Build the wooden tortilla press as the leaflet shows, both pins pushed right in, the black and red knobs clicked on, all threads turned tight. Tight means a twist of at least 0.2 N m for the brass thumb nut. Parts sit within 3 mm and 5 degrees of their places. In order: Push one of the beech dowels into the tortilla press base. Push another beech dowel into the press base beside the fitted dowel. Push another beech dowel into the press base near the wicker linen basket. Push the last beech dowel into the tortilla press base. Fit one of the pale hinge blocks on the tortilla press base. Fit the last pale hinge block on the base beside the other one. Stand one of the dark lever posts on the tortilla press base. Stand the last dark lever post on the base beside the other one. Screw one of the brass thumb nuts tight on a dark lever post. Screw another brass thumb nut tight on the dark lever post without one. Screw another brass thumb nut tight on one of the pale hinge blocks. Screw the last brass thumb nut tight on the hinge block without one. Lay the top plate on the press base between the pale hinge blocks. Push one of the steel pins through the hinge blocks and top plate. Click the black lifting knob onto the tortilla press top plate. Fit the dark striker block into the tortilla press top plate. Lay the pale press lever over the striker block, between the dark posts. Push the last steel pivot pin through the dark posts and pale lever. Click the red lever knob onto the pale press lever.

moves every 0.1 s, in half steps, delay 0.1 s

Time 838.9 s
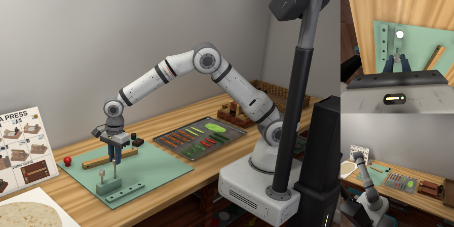C523 R455691569500600500418500557021e536587576

R520444545490506493500
R530488575481508489500
R537522596477510487500
R546538606475512485500
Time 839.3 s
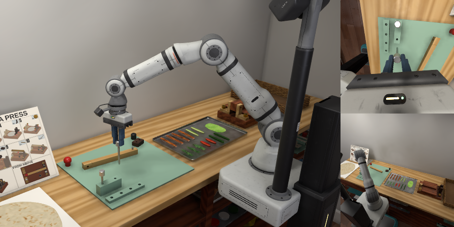C523 R459678578504600492421508560021e541581583

R548540606473514487500
R551538601472516491500
R557534601470516496500
R561530599468518498500
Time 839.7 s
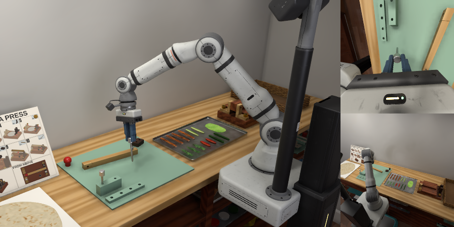C523 R469686601511595471429528564021e541584599

R563528599468520500500
R563524597466522506500
R565520595467524512500
R569518595469526518500
